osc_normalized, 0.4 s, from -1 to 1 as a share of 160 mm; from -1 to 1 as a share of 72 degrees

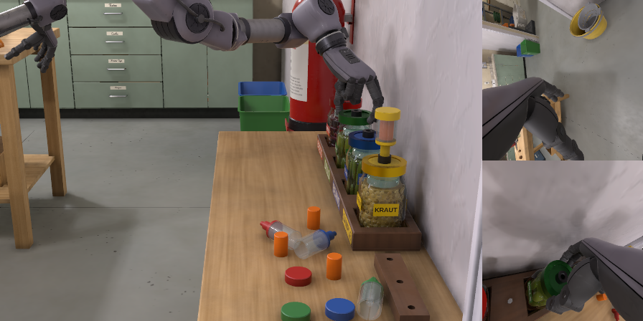R 610 -381 142, 0 0 -100, 4 -100 0, 70, tips 16 5 125, 24 89 126, 5 90 125, -12 42 56, -27 39 52. L 275 436 180, -48 48 -73, -88 -29 39, 96, tips 15 12 123, 26 -105 124, 5 -106 125, -16 -106 122, -40 -102 103. Base. Camera -479 -1228 507, 63 70 -33, 74 -67 0

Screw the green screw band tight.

[0.000, 0.002, -0.005, -0.001, 0.002, 0.577, -0.64, 0.001, -0.026, 0.000, 0.002, 0.042, 0.001, 0.000, 0.039, 0.000, -0.001, -0.007, 0.027, -0.001, -0.007, 0.024, 0.000, 0.000, 0.000, 0.000, 0.000, 0.000, -1.00, 0.000, 0.000, 0.000, 0.000, 0.000, 0.000, 0.000, 0.000, 0.000, 0.000, 0.000, 0.000, 0.000, 0.000, 0.000, 0.000, 0.000, 0.000]
